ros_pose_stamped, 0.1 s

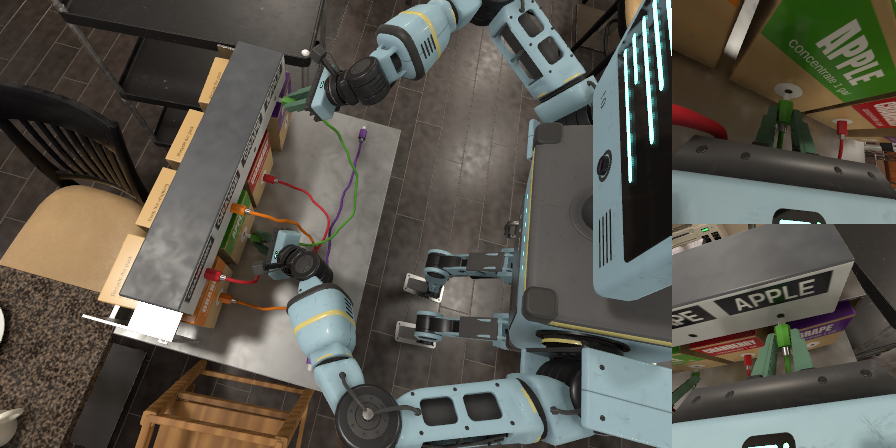R 671 -227 1016, 78 0 -63, -1 -100 0, 20. L 671 73 854, 74 -34 -59, 0 -87 50, 20. Base. Camera 497 291 1717, 0 -34 -94, -97 -24 9
right_pose: {position: {x: 0.6708, y: -0.2270, z: 1.0155}, orientation: {x: 0.901, y: -0.004, z: 0.433, w: 0.001}}
right_gripper: {position: 0.0199}
left_pose: {position: {x: 0.6711, y: 0.0727, z: 0.8539}, orientation: {x: 0.885, y: 0.104, z: 0.388, w: 0.237}}
left_gripper: {position: 0.0199}
base: {forward: 0.0000, left: 0.0000, turn_left: 0.000}

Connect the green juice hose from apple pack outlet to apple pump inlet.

right_pose: {position: {x: 0.6773, y: -0.2265, z: 1.0159}, orientation: {x: 0.901, y: -0.003, z: 0.433, w: 0.001}}
right_gripper: {position: 0.0000}
left_pose: {position: {x: 0.6777, y: 0.0730, z: 0.8541}, orientation: {x: 0.885, y: 0.103, z: 0.388, w: 0.237}}
left_gripper: {position: 0.0000}
base: {forward: 0.0001, left: 0.0000, turn_left: 0.000}
